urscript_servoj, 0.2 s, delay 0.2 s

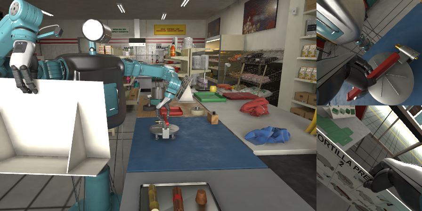R joints 109 67 -69 90 -106 115 -117, 459 -457 408, -18 21 -96, 65 -71 -28, 0, tips 15 40 124, 23 52 125, 6 52 125. L joints 71 71 -79 118 99 -82 -90, 334 303 122, 17 18 -97, 68 69 25, 11, tips 15 -34 124, 23 -60 125, 6 -60 124. Torso joints 329. Base. Camera 1170 -686 504, -65 72 -23, 74 67 -1
servoj([1.9067, 1.1748, -1.2009, 1.5759, -1.8502, 2.0053, -2.0505]) # right
rq_move(255) # right
set_thumb([0.015, 0.040, 0.124]) # right
set_index([0.023, 0.052, 0.125]) # right
set_middle([0.006, 0.052, 0.125]) # right
servoj([1.2395, 1.2332, -1.3788, 2.0674, 1.7353, -1.4298, -1.5649]) # left
rq_move(226) # left
set_thumb([0.015, -0.034, 0.124]) # left
set_index([0.023, -0.060, 0.125]) # left
set_middle([0.006, -0.060, 0.124]) # left
set_torso([0.329])
set_base([0.000, 0.000, 0.0000])

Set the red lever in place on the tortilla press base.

servoj([1.9085, 1.1739, -1.2002, 1.5741, -1.8498, 2.0077, -2.0516]) # right
rq_move(254) # right
set_thumb([0.024, 0.076, 0.104]) # right
set_index([0.019, 0.033, 0.115]) # right
set_middle([0.005, 0.033, 0.112]) # right
servoj([1.2131, 1.2263, -1.3893, 2.0433, 1.7434, -1.4209, -1.6020]) # left
rq_move(255) # left
set_thumb([0.017, -0.054, 0.116]) # left
set_index([0.022, -0.049, 0.121]) # left
set_middle([0.005, -0.050, 0.120]) # left
